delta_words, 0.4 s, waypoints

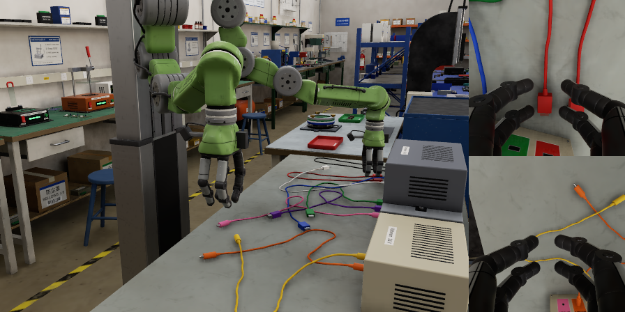R -27 296 817, 0 100 0, 41 0 91, 18, tips 18 -17 147, 18 17 147, -18 17 147, -18 -17 147. L 475 446 1476, 0 100 0, 13 0 99, 31, tips 18 24 147, 18 -24 147, -18 -23 146, -18 23 147. Base. Camera 487, 0 25 97, 100 2 0

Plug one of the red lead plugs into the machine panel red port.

R right 0 close 1t500499500i500501500m500500500r500500500 L left 3 down 28 tipaway 0 close 1t500501500i500500500m500500500r500501500
